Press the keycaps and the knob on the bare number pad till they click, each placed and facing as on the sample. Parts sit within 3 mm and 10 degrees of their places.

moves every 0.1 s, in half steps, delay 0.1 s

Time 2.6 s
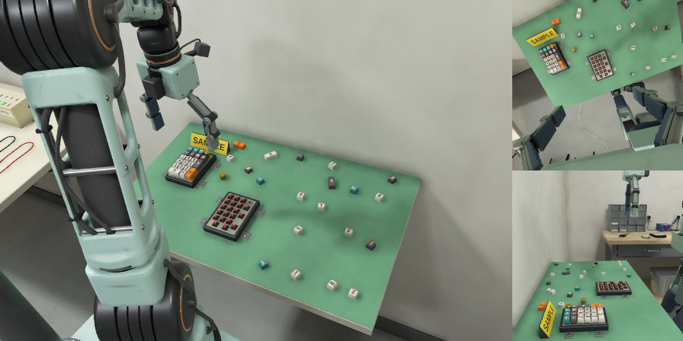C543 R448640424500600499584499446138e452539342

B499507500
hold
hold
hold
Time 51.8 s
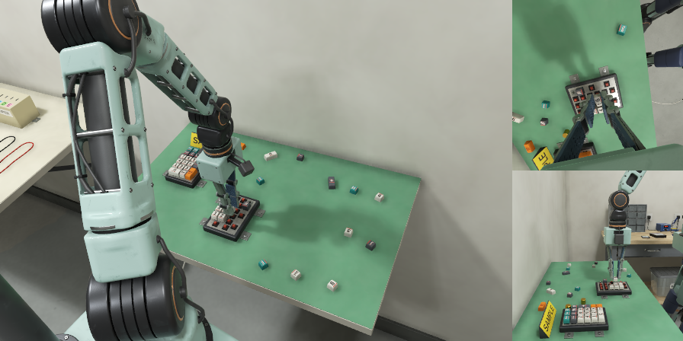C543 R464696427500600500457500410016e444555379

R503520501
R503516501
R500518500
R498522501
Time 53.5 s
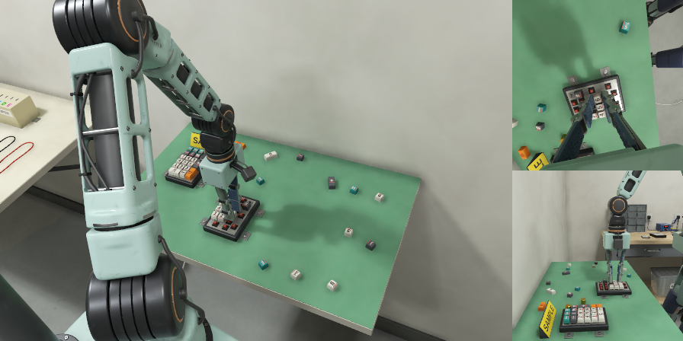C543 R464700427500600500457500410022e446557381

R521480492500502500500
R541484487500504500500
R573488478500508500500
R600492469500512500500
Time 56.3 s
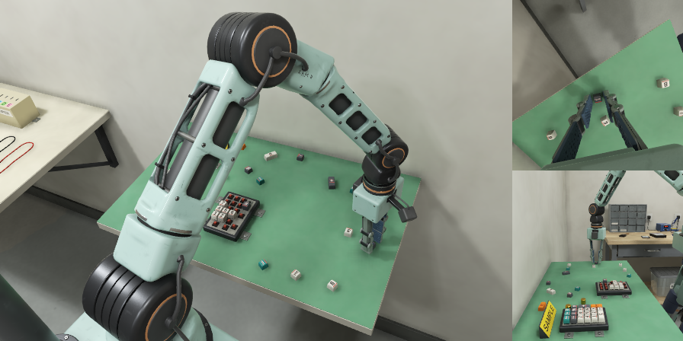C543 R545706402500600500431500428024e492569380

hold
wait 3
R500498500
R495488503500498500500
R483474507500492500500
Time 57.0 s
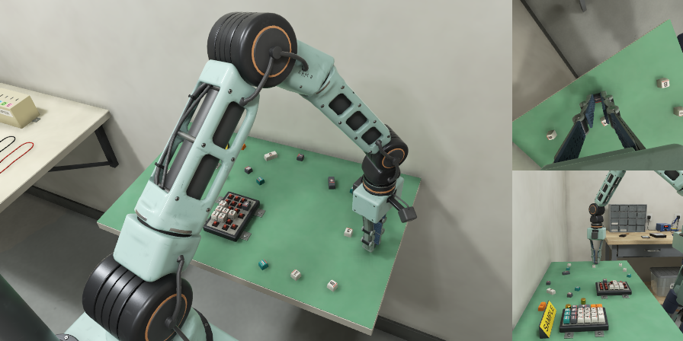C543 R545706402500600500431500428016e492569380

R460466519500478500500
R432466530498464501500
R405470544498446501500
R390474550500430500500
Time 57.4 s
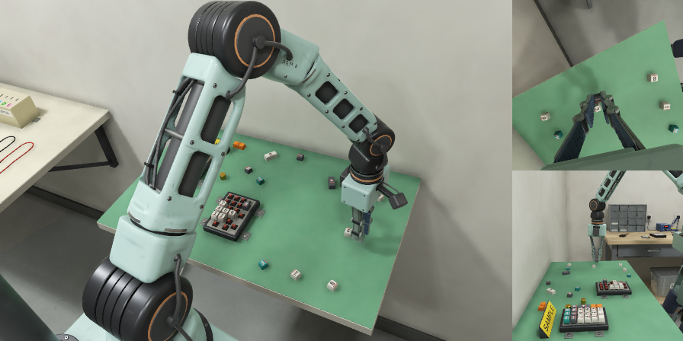C543 R534699407500600500447500415016e482562378

R379478554500420500500
R377482555500418500500
R375488556498416501500
R375492556498416501500
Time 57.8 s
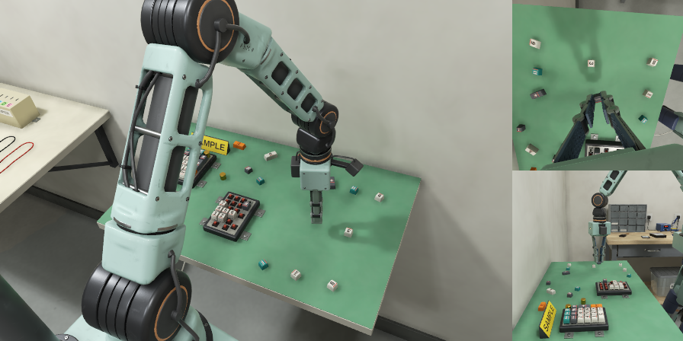C543 R512695417501600500496500400016e473557376

R377496555500418500500
R375498556500416500500
R377500555500420500500
R383504554499426503500
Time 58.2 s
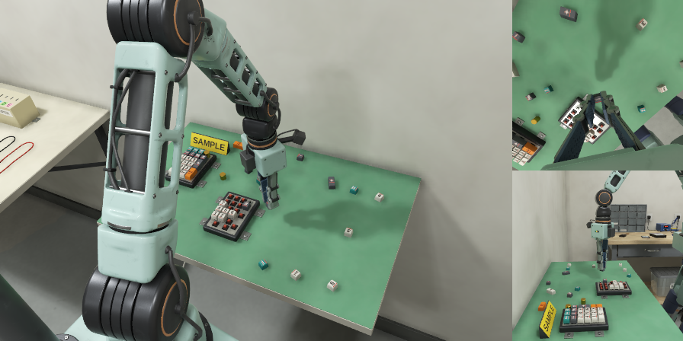C543 R485694429501600500556499417016e464555378

R401508544499440503500
R421510535501454502500
R449510523501472502500
R475508512501488502500
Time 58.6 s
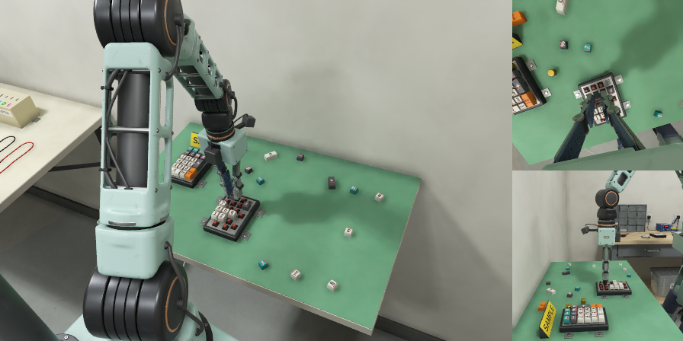C543 R461695439500600500589500454016e457558383

R491506505501496502500
hold
hold
hold
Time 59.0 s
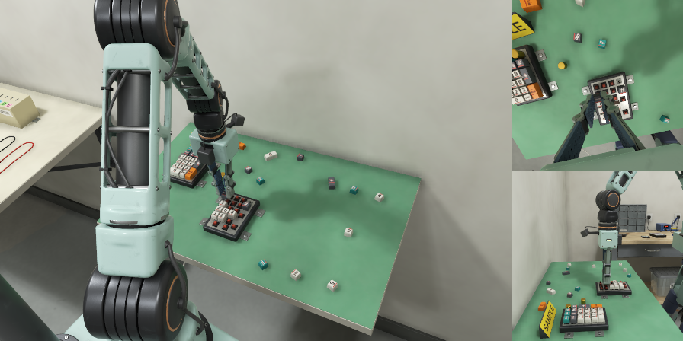C543 R459696440500600500590500457016e457559384

hold
R502508499
R501518497500500500492
R501520497
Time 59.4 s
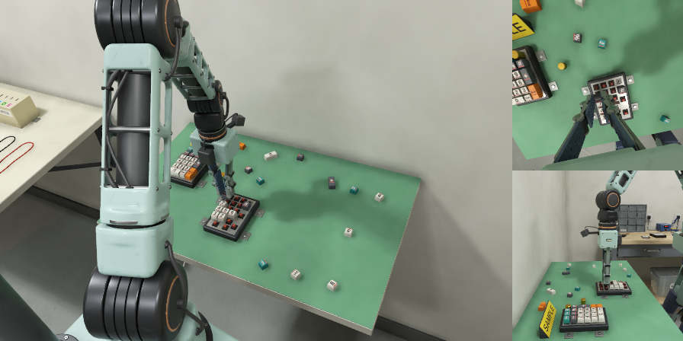C543 R460697440500600500590501456016e457559384

R500518500
R500520500
R500522500
R500528500
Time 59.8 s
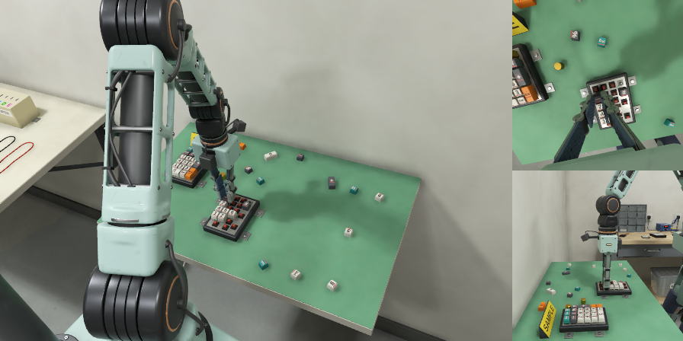C543 R460700440500600500590501457016e457561386

R500534500
R500534500
R500532500499500498500
R500518500
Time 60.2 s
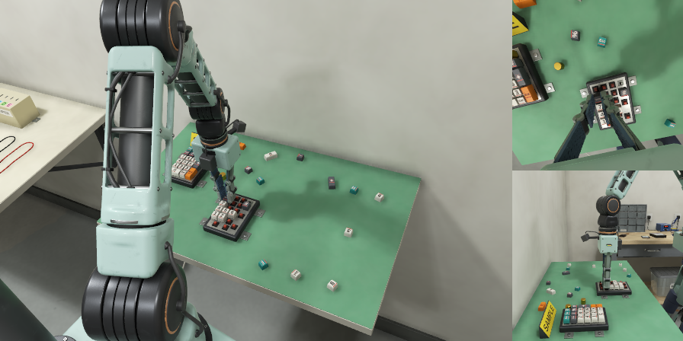C543 R460701440500600501590501457015e457562387

R502504499500500500510
R502500499500500500505
hold
hold
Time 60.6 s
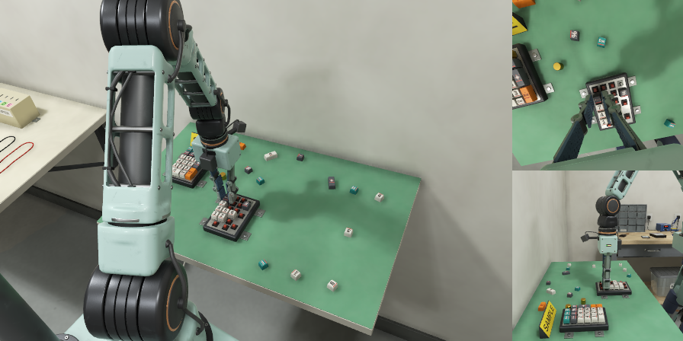C543 R460701440500600500590500457021e457561386

hold
hold
R501480502
R506466506500500500508
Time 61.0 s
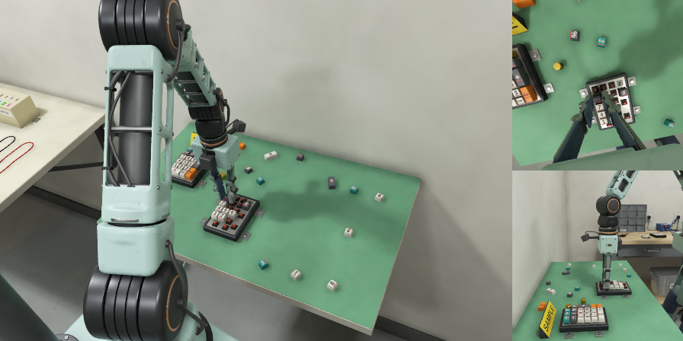C543 R460700440500600500590500457021e457561386

R524466521
R548480539502500499500
R573492562503500498500
R592500574505502497500
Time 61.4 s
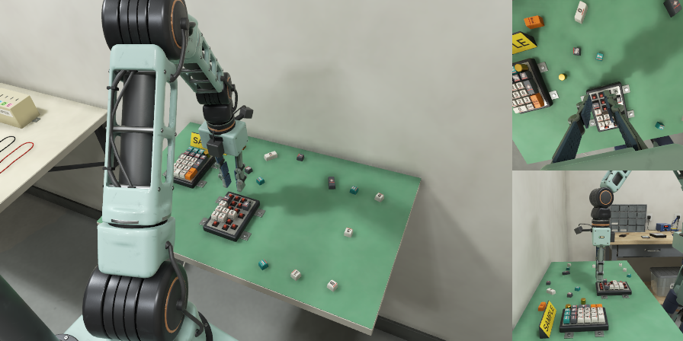C543 R467694446501600501590500457029e459560384

R601506582505502497500
R603512586507500496500
R603518586508500498500
R601520582508502498500
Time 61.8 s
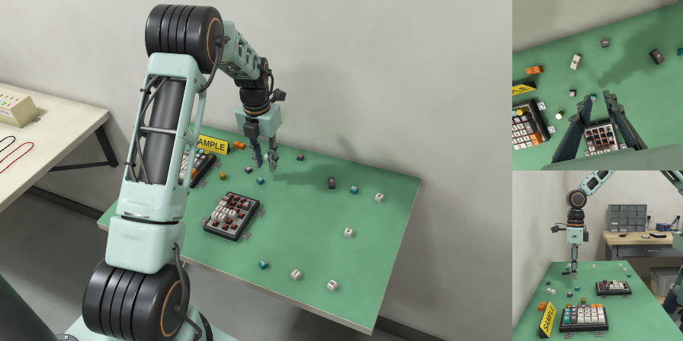C543 R488696464503600505590500456029e468570392

R591520577507502496500
R576520567507500496500
R548518542505500497500
R526514522
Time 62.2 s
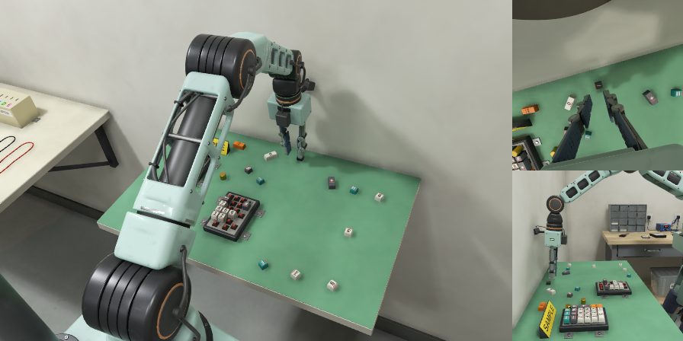C543 R507700479504600508589500455029e478586400

R510508508
hold
hold
hold
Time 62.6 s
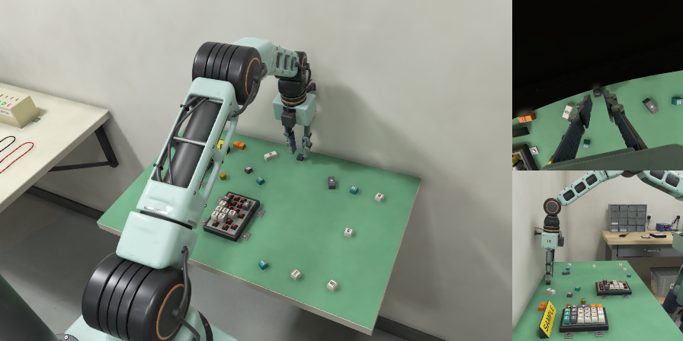C543 R509702481504599509589500455029e480590401

R500512500
R501526502
R501526502
R500516500500500500485
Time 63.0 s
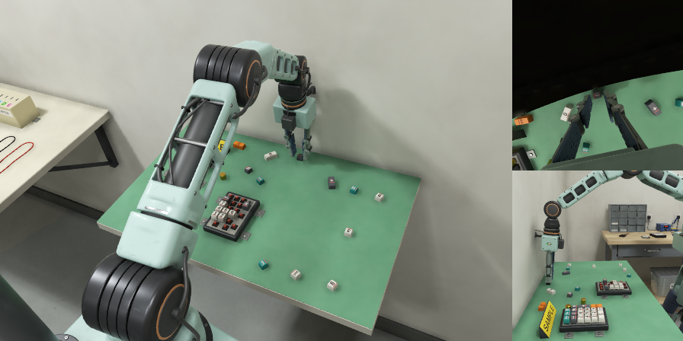C543 R509705481505599509589500455029e480592402

hold
R500502500
hold
hold
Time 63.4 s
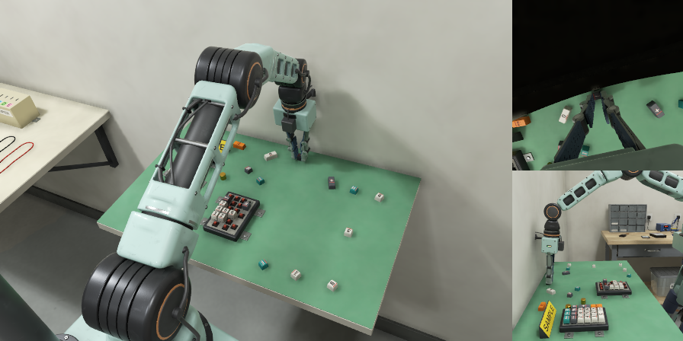C543 R509706481505599509589500455016e480593402

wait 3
R499498498
R495486496500496500500
R489474490500490500500
R471466471500472500500
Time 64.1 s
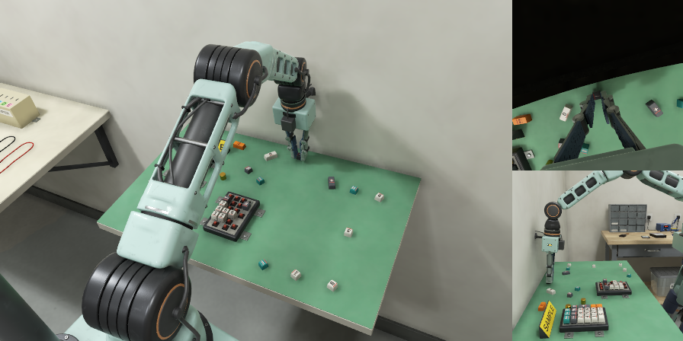C543 R508704480504599509590500457016e480592402

R451466452500454500500
R432468431500430500500
R416472415499412498500
R409476407499402498500
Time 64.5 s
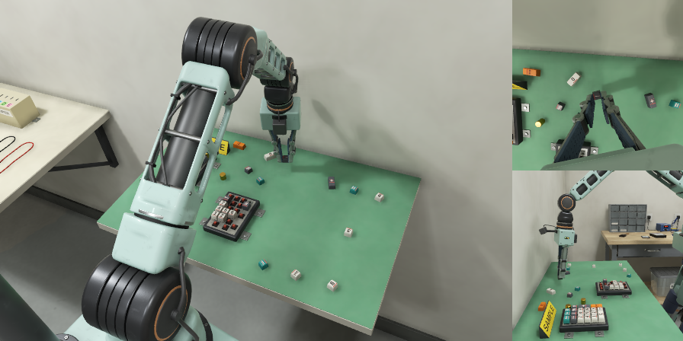C543 R494697466500599511600499506016e479573390

R406480407498396501500
R407488408497396502500
R411494411496402500500e515468454
R423502424497422499500
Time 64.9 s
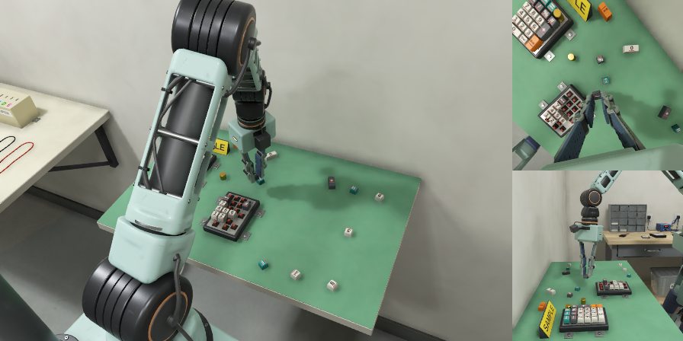C543 R474694446493599508569499572016e481562378

R441510442498442501500
R464514466498464501500
R482512485498482501500
R493508495
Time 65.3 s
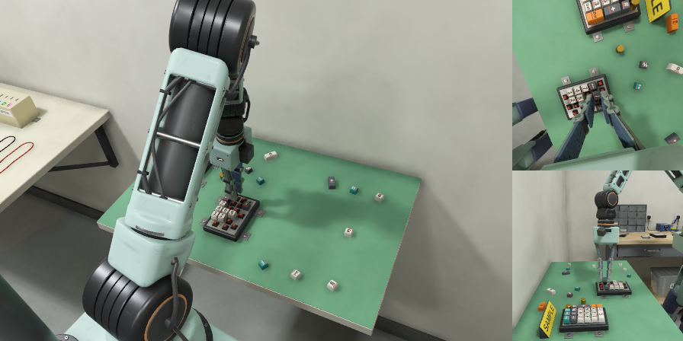C543 R466695438491599505545499589016e481560376

hold
hold
hold
R500508500
R502518499500500500492
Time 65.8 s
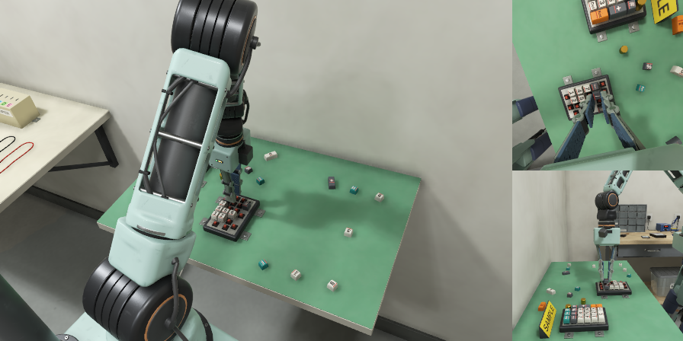C543 R465696437491599505544500590016e481560376

R502520499
R500518500
R500518500
R501520502
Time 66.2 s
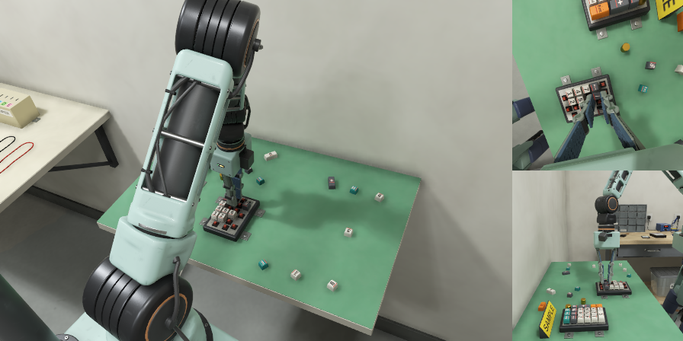C543 R465700437491599505544500590016e482563378

R501524502
R501532502
hold
R501530502
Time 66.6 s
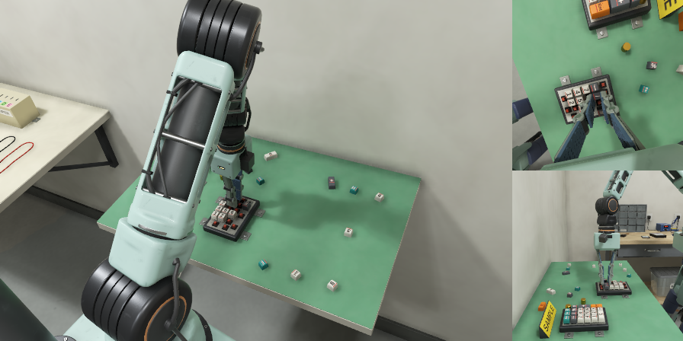C543 R465701437490599505543499590016e483563379

R501516502
R501502502497500499510
R501498502500500500505
hold
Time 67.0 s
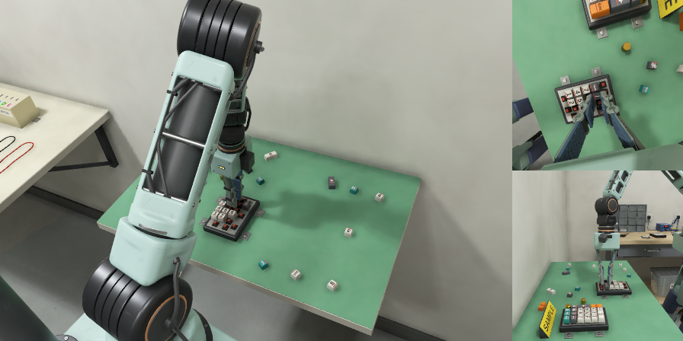C543 R465701437490599504543500590016e483563379

R499498498500500500500
hold
hold
hold
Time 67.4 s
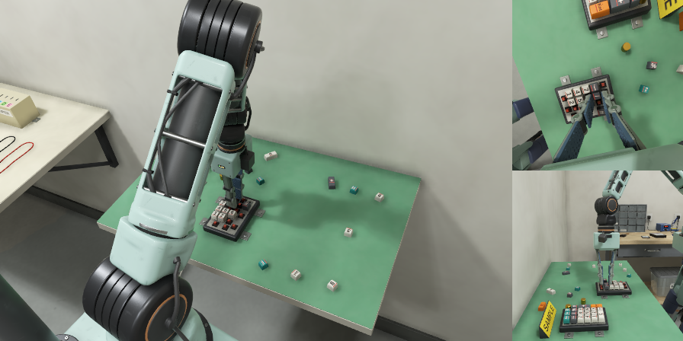C543 R465700437490599504543500590021e483563379

R503486501
R508474502500500500508
R530474503
R557484506499502498500
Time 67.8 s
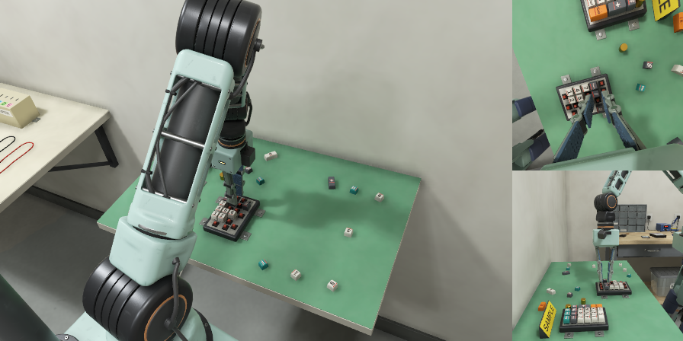C543 R467697437490599505543500590025e483562377

R590492512498506497500
R616498516498508497500
R630504517497510495500
R632508516497510495500
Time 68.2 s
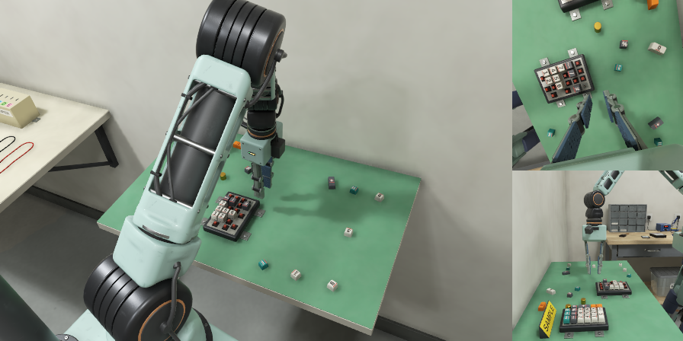C543 R488695440493600504548500588029e489563374

R630510517497510495500
R633512517498510492500
R633514517498510492500
R628516518499508494500
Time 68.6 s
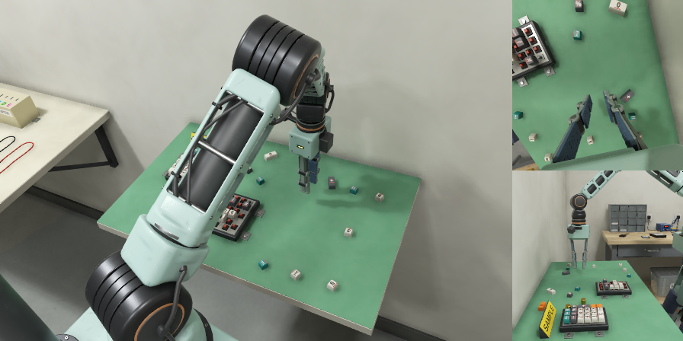C543 R520698445497600501555501584029e502575376

R614516517500508496500
R596516513500506496500
R561512509500504496500
R531510505
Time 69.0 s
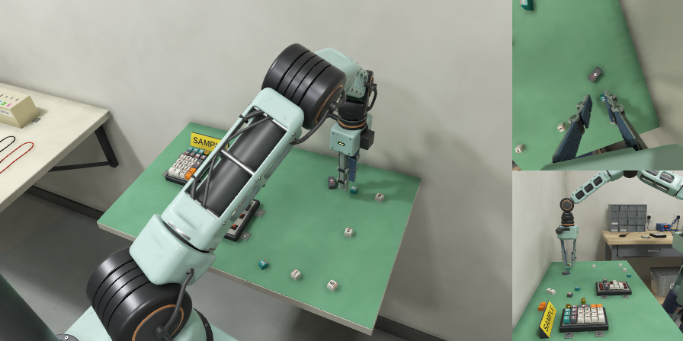C543 R539701447499600500558501581029e508584378

R511504503
hold
R500500500
hold
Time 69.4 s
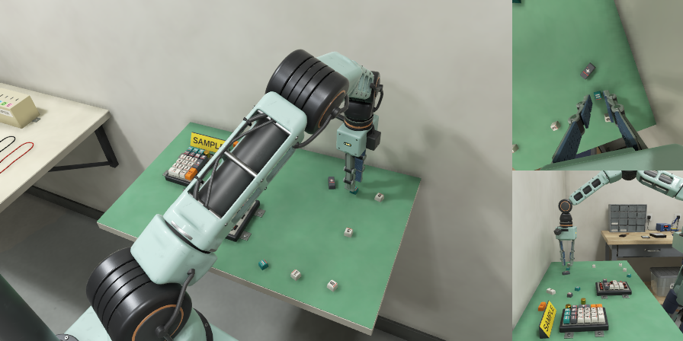C543 R541702448500600500559500581029e509587379

R500502500
R500512500
R500522500
R501522502
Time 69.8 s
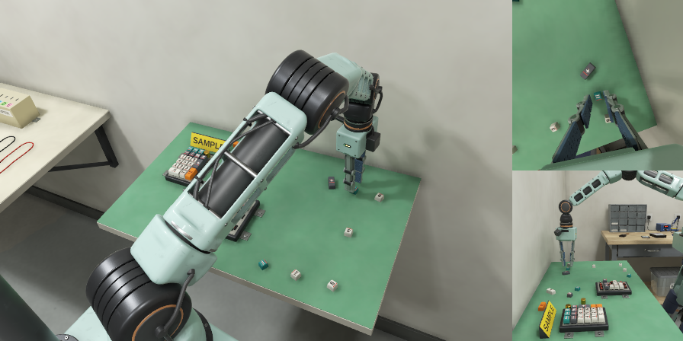C543 R541704448500600500559500581029e509587379

R501514502500500500485
hold
hold
hold
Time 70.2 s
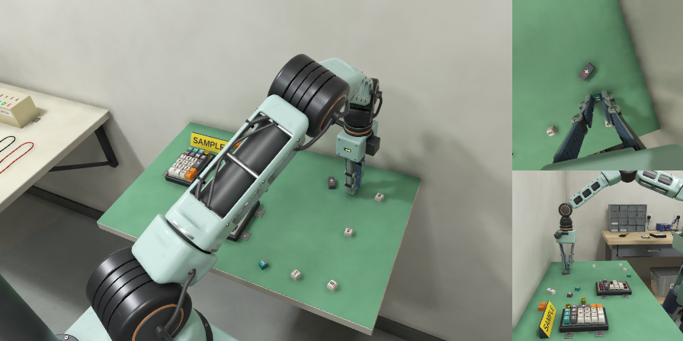C543 R541706448500600500559500581016e510590380

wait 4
R498498501
R490482499500504500500
R476466498500510500500
R443460494500524500500
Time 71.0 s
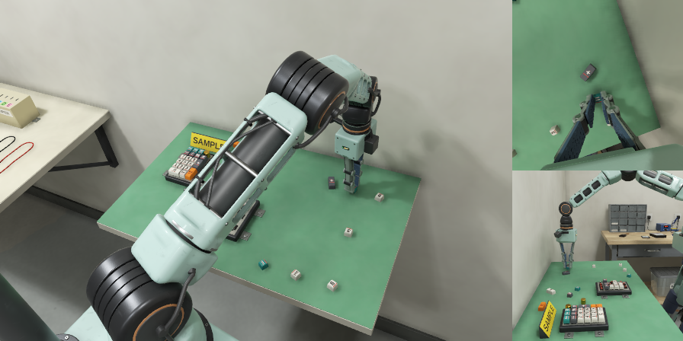C543 R540704448500600500560500580016e509588380

R409466491500540500500
R383470490500560500500
R372474487498578501500
R365480486499588503500
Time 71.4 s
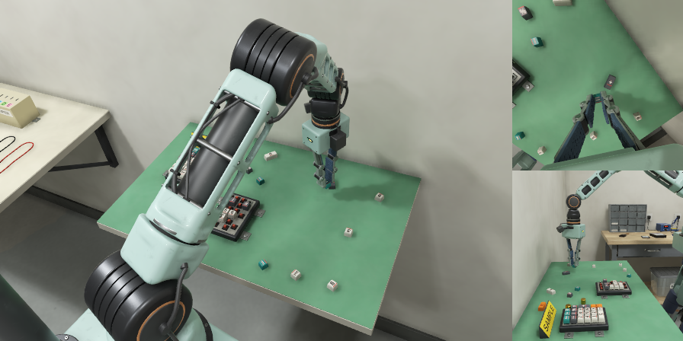C543 R519696446501600501584499554016e499575379

R366486488499592503500
R367492487499590503500
R370498488499584503500
R377504488499570503500
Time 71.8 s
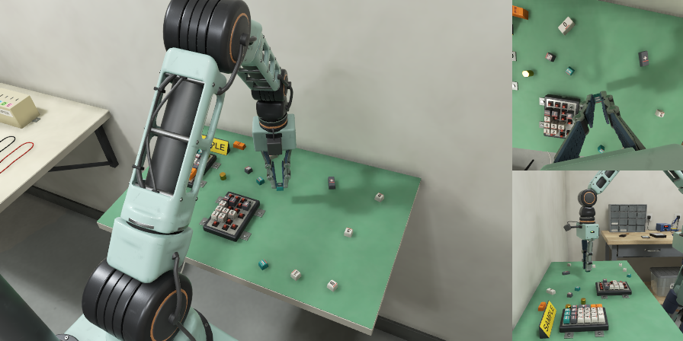C543 R491694442500600500600500490016e479563381

R392508489498552501500
R429510493500532500500
R463512496500516500500
R487508498
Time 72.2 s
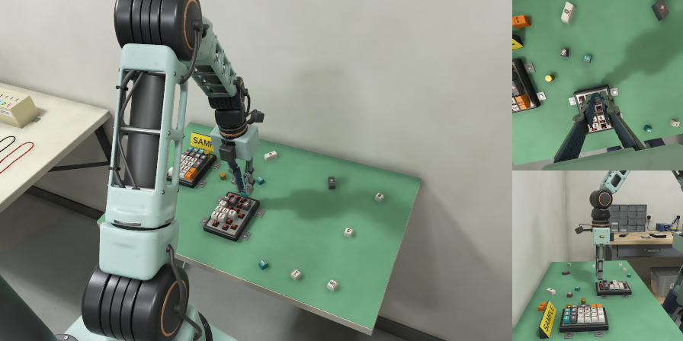C543 R471696440501600500590499457016e463559383

hold
hold
hold
R501508502
R501518502501500502492
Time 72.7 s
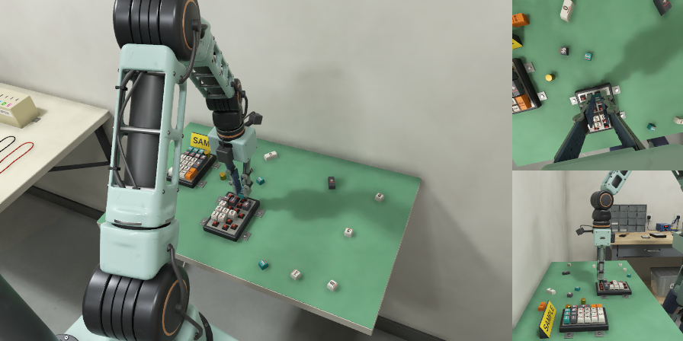C543 R470696440501600500590500457016e463560383

R500520500
R500518500500500500500
R500518500
R500520500
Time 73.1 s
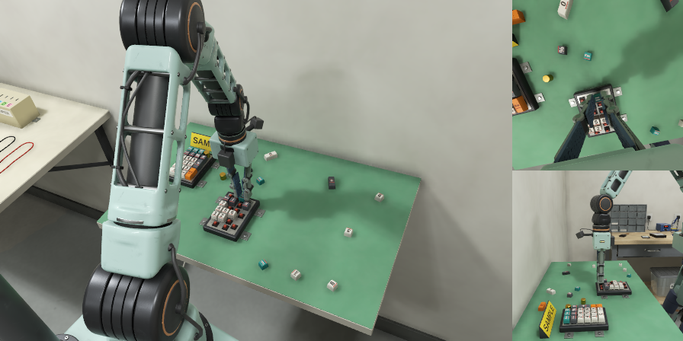C543 R470700440500600500590500457015e464562385

R500526500
R500534500
hold
R500530500
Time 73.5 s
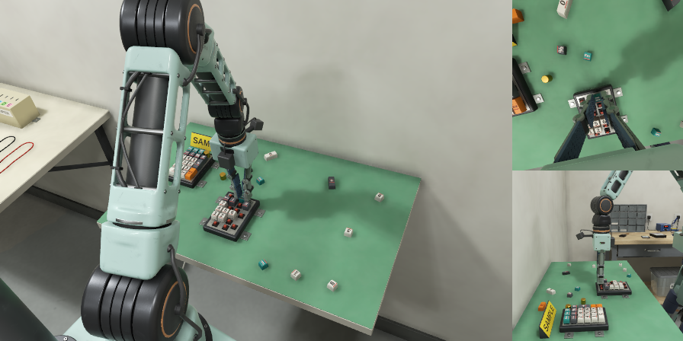C543 R470701440500600501590500457015e464562386

R500516500
R500502500500500500510
R500500500500500500506
hold
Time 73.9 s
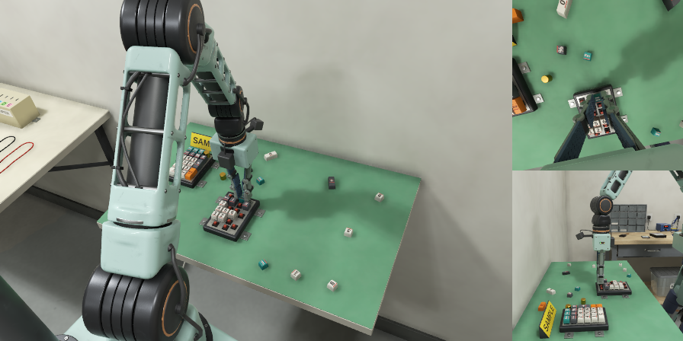C543 R470701440500600500590500457017e464562385

R500498500
hold
hold
hold
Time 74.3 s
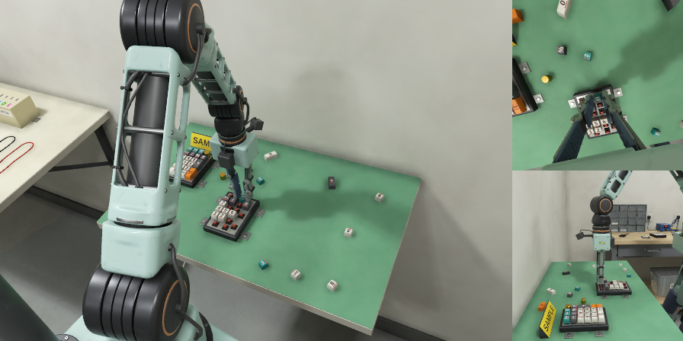C543 R470700440500600500590500457021e464562385

R501484502500502500500
R505472509500508500508
R517478534500524500500
R531496561500540500500
